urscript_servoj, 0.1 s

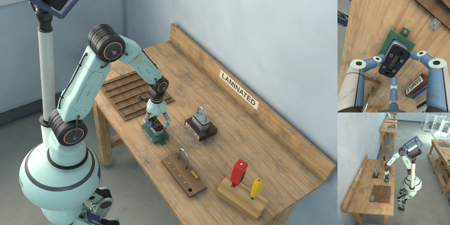R joints -14 16 124 -4 32 3, 363 92 69, 0 0 -100, 97 24 0, 67, tips 0 -29 147, 41 24 146, -41 24 147. Torso joints 268. Base. Camera -16 -995 1317, 26 65 -71, 94 -33 5
servoj([-0.2383, 0.2756, 2.1681, -0.0649, 0.5561, 0.0517])
rq_move(134)
set_thumb([0.000, -0.029, 0.147])
set_index([0.041, 0.024, 0.146])
set_middle([-0.041, 0.024, 0.147])
set_torso([0.268])
set_base([0.000, 0.000, 0.0000])

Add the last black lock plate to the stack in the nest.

rq_move(161)
set_thumb([0.000, -0.029, 0.146])
set_index([0.042, 0.023, 0.146])
set_middle([-0.042, 0.023, 0.146])
